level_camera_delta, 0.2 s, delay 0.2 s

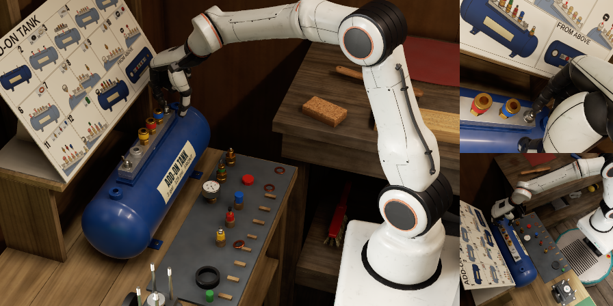R -142 1017 1455, 1 100 0, -73 1 68, 30, tips 21 31 176, 22 102 179, 9 62 106, -14 57 93, -31 55 84. Base. Camera 1263, 0 63 78, 100 -1 0

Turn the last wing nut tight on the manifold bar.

R526501498500498501502t500501501i498502499m500500499l500500500 B500500500
